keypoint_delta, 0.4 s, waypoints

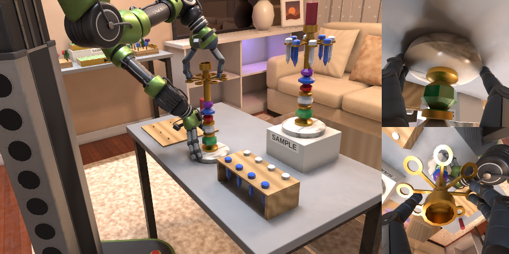R 25 247 1033, -5 100 1, -97 -5 23, 82, tips 0 -50 146, 12 49 147, -12 49 147. L 19 522 1041, 39 89 -24, 47 4 88, 126, tips 0 69 145, 12 -73 147, -12 -73 147. Base. Camera 538, -3 39 92, 100 7 0

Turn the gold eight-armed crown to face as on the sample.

R500501501501499477504500528t500497499i500500500m500505500 L500500498492499492511503516t500465504i500535507m500527506 B501501500
